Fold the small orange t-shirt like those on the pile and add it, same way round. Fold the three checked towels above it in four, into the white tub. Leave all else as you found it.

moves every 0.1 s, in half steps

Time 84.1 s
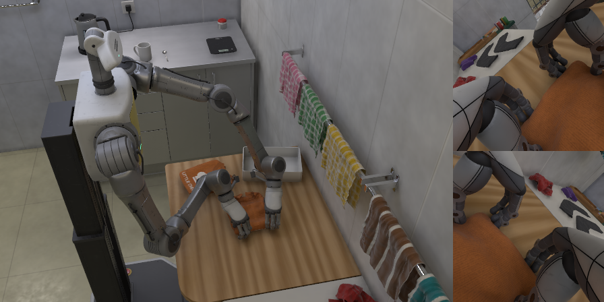C539 R507846548499600500562501422044t514521634i525581635m507581635r489582632e439801498 L537845558500600499503501600045t514480634i525419635m506419635r488418632e490734618

L498502500t500499500
L498502500
Rt500499501
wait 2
Rt500501500i500498500m500498500r500497500 Lt500498500i500502500m500502500r500503500
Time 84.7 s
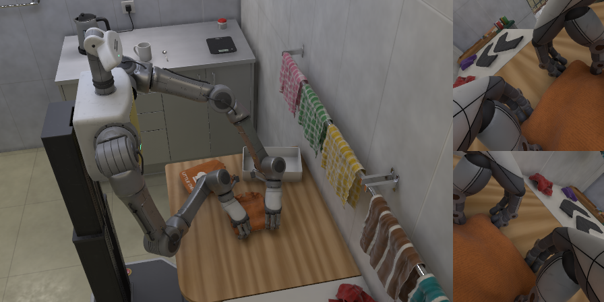C539 R507846548499600500562501422044t514521634i525581635m507581635r489582632e439801498 L537846558500600500503500600044t514480634i525419635m506419635r488418632e490735618

R498506502t501504500i500495500m500495500r500495500 L497502504t501495500i500505500m500505500r500505500
R495506505t501505500r500495500 L497502508m500505500r500505500
R495506507i500495500m500495500r500494500 L496504509i500505500m500505500r500506500
R495506507t501504500i500495500m500495500r500494500 L497504508t501496500i500505500m500505500r500506500
